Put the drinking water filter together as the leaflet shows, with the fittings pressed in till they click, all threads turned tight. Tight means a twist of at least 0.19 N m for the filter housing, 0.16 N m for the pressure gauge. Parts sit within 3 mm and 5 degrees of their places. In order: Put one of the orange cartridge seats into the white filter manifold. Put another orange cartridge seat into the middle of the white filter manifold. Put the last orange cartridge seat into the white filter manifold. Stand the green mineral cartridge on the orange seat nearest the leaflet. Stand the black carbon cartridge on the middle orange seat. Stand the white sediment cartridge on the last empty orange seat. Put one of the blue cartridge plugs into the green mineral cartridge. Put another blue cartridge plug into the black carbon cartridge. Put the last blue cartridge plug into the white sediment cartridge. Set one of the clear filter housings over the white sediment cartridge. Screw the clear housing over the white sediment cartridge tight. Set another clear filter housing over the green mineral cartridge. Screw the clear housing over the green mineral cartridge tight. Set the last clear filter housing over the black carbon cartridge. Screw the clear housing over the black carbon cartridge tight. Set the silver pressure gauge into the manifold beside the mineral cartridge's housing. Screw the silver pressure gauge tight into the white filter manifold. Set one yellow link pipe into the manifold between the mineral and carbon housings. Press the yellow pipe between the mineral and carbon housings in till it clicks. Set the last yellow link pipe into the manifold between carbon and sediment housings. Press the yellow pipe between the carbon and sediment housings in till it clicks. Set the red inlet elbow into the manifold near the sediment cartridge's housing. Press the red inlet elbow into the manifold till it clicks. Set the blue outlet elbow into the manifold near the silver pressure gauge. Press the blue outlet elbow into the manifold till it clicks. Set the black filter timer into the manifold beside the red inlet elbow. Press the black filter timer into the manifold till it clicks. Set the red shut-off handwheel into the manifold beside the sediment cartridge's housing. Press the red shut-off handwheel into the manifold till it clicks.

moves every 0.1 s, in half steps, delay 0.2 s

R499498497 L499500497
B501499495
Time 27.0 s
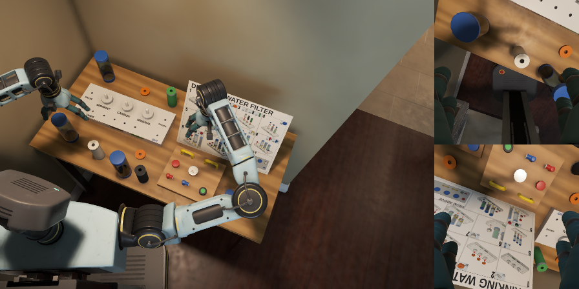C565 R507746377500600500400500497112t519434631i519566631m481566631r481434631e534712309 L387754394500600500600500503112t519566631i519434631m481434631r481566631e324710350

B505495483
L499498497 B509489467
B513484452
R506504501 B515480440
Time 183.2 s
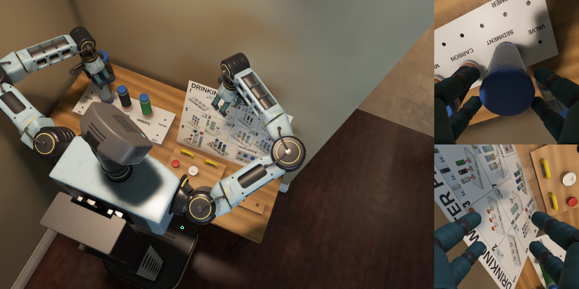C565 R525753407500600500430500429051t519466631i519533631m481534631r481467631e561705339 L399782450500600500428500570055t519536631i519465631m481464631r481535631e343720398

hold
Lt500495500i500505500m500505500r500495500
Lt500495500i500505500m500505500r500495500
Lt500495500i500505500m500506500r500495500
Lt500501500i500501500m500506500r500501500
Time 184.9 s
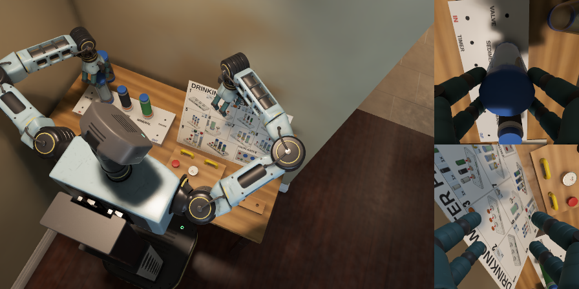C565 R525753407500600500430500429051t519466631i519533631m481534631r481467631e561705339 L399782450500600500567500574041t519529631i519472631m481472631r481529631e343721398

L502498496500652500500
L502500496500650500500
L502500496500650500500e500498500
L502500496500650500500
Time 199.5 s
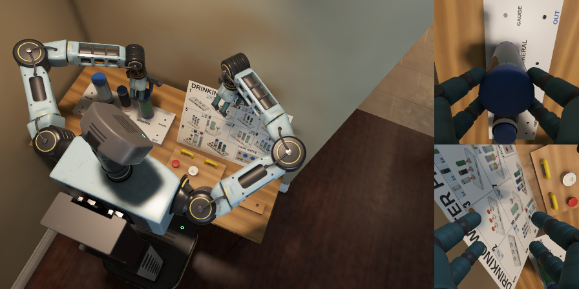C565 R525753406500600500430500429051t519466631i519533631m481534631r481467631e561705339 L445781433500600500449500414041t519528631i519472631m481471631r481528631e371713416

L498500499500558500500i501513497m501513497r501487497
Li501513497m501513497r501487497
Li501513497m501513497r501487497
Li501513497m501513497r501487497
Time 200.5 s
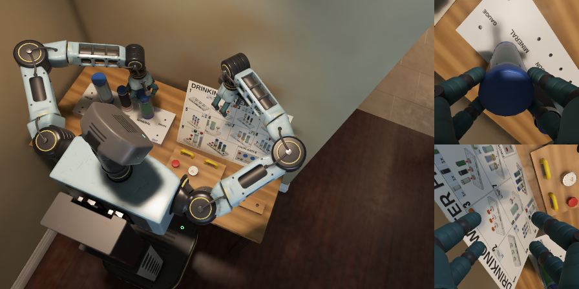C565 R525753407500600500430500429051t519466631i519533631m481534631r481467631e561705339 L445781433500600500412500452044t519530631i519469631m481469631r481530631e371713416

L499500497500424500500t500507500i500494500m500494500r500507500
L499500497500382500500t500504500i500496500m500497500r500504500e503492499
L499498497502358501500t500501500i500499500
L499498497502350501500
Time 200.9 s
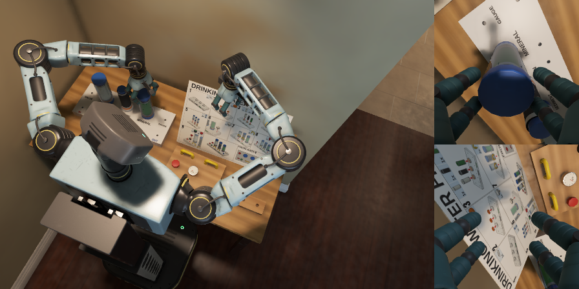C565 R525753407500600500430500429051t519466631i519533631m481534631r481467631e561705339 L445781433500600499432499427056t519536631i519464631m481464631r481536631e371713416

L499498497500348500500e505486498
L500498500501346498500
L500498500501346498500
L498500499500346500500
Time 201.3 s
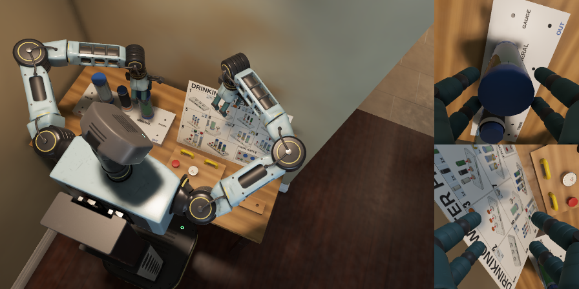C565 R525753407500600500430500429051t519466631i519533631m481534631r481467631e561705339 L445781433500600500520500402056t519536631i519464631m481464631r481536631e371711416

L499500497500346500500e507486499
L499500497500346500500
L499498497500346500500
L499498497500348500500e508484497
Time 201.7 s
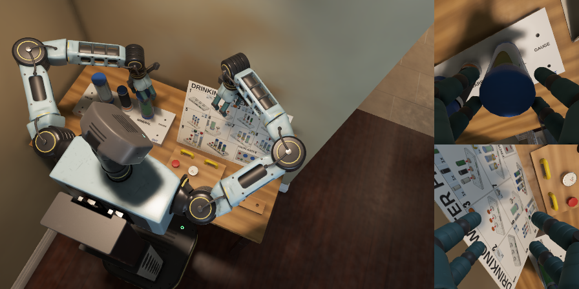C565 R525753407500600500430500429051t519466631i519533631m481534631r481467631e561705339 L445781433501600500587499451056t519536631i519464631m481464631r481536631e372709415

L499500497499348502500
L499498497499346502500
L499498497500346500500
L499498497502346501500e510484498
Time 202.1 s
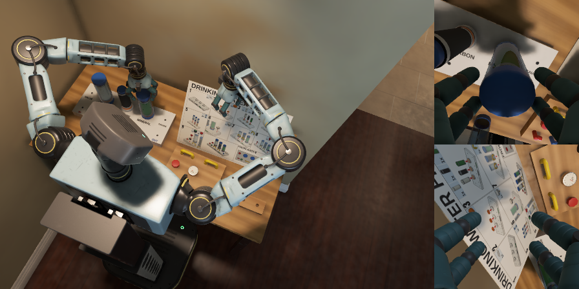C565 R525753407500600500430500429051t519466631i519533631m481534631r481467631e561705339 L445781433500600500594500534056t519536631i519464631m481464631r481536631e373707415

L499500497502346501500
L499500497500346500500e512480497
L501500498500346500500
L500498500500346500500
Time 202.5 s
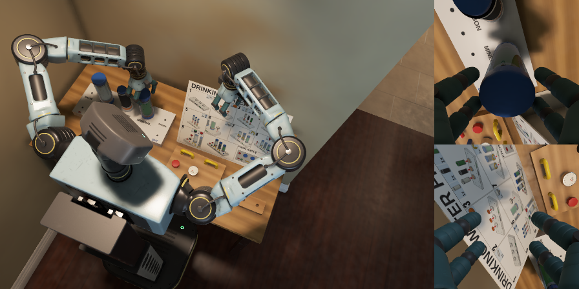C565 R525753407500600500430500429051t519466631i519533631m481534631r481467631e561705339 L445781433500600500546500589056t519536631i519464631m481464631r481536631e373704414

L500498500500346500500e506498501
L499498497500346500500
L499500497500348500500
L499500497500348500500
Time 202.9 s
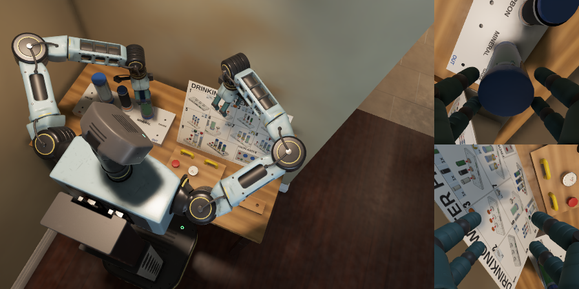C565 R525753407500600500430500429051t519466631i519533631m481534631r481467631e561705339 L445781433500600500453500588056t519536631i519464631m481464631r481536631e374703414

L499498497500346500500
L498498499500372500500
L498498499500416500500
hold
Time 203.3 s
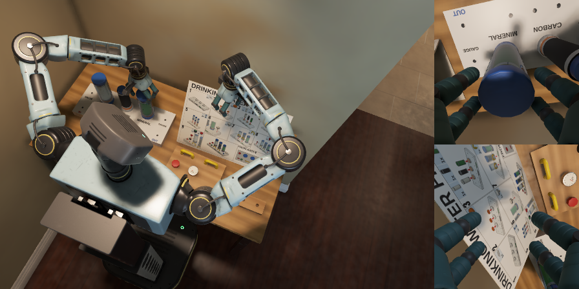C565 R525753407500600500430500429051t519466631i519533631m481534631r481467631e561705339 L445781433500600500406500535056t519536631i519464631m481464631r481536631e375701413

hold
hold
hold
Lt500495500i500505500m500505500r500495500
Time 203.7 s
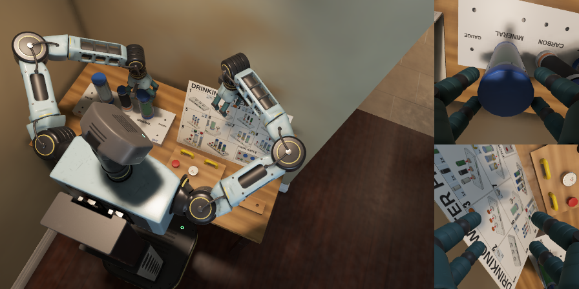C565 R525753407500600500430500429051t519466631i519533631m481534631r481467631e561705339 L445781433500600500402500518056t519536631i519464631m481464631r481536631e375700413

hold
Lt500495500i500505500m500505500r500495500
Lt500495500i500505500m500505500r500495500
Lt500495500i500505500m500505500r500495500
L499500497500502500500t500498500i500499500m500500499r500495500
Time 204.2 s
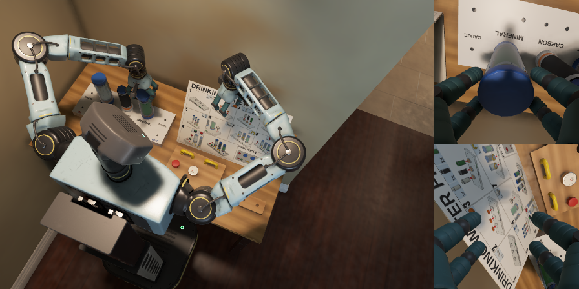C565 R525753407500600500430500429051t519466631i519533631m481534631r481467631e561705339 L445781433500600500402500518046t519531631i519469631m481469631r481531631e375700413

L499500497500514500500i500502500m500502500r500498500
L499500497500532500500t500495499i500508499m500508499r500494499
L501500498500570500500t500492498i500514497m500514497r500489497e501504503
L499500497500606500500t500491498i500515497m500515497r500486497
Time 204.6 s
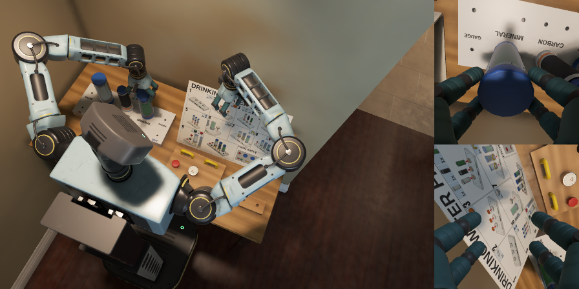C565 R525753407500600500430500429051t519466631i519533631m481534631r481467631e561705339 L445781433500600500402500522045t519530631i519469631m481469631r481529631e375701413

L499500497500634500500
L499500497500646500500r500487497
L499500497500650500500
L499500497500652500500e495518507
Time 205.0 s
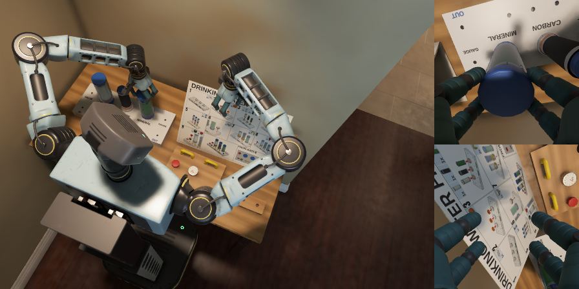C565 R525753407500600500430500429051t519466631i519533631m481534631r481467631e561705339 L445781433500600500430500571042t519528631i519471631m481471631r481528631e374703414

L499500497500652500500
L499500497500652500500
L499500497500652500500
L498500499500652500500e497514503
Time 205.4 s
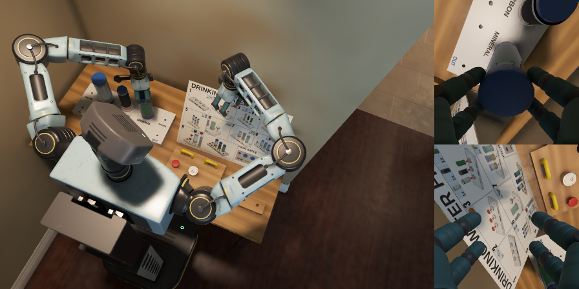C565 R525753407500600500430500429051t519466631i519533631m481534631r481467631e561705339 L445781433500600500517500599041t519528631i519471631m481471631r481528631e373706415

L496500498500652500500
L498500499500652500500
L498500499500650500500
L498500499500650500500e498510504
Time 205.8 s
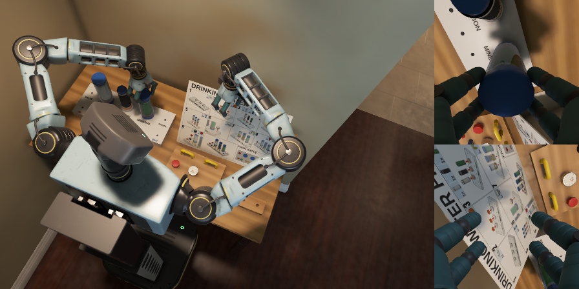C565 R525753406499600500430500429051t519466631i519533631m481534631r481467631e561705339 L445781433500600500585500552041t519528631i519471631m481471631r481528631e372708415

L498500499500652500500
L498500499500652500500
L498500499500652500500
L498500499500652500500e499510502
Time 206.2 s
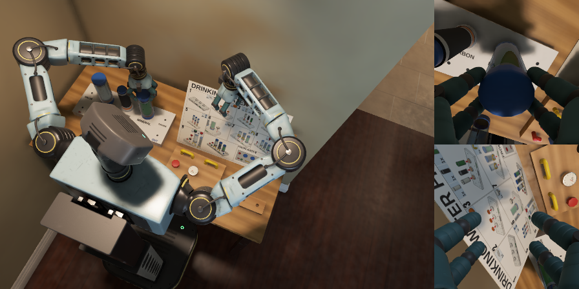C565 R525753406500600500430500429051t519466631i519533631m481534631r481467631e561705339 L445781433500600500596500471041t519528631i519471631m481471631r481528631e372710416

L498500499500652500500
L498500499500652500500
L498500499500652500500
L498500499500652500500e499506502
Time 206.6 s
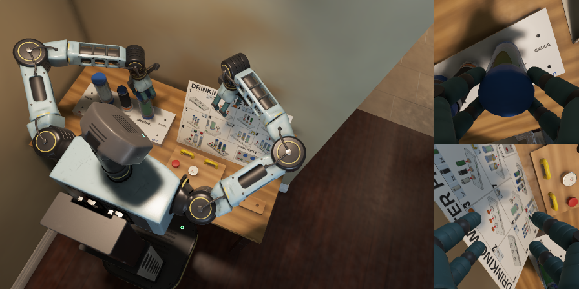C565 R525753406500600500430500429051t519466631i519533631m481534631r481467631e561705339 L445781433500600500542500409041t519528631i519471631m481471631r481528631e371712416

L498500499500650500500
L498500499500650500500
L498500499500652500500
L498500499500644500500
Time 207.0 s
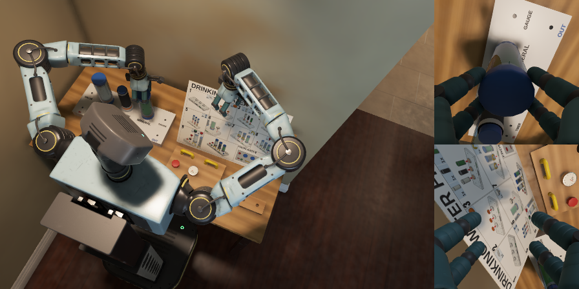C565 R525753407500600500430500429051t519466631i519533631m481534631r481467631e561705339 L445781433500600500460500408041t519528631i519471631m481471631r481528631e371714416

L499500497500606500500
hold
hold
L499498497
